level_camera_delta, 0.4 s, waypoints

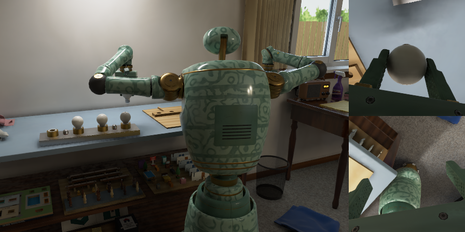R 542 351 1770, -1 100 0, 98 1 -21, 110. L -250 344 1591, 1 100 0, -100 1 4, 51. Base. Camera 522, 0 28 96, 100 -1 0

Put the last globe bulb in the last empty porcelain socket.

R500500500500500500501 L459499468499452501491 B500500500
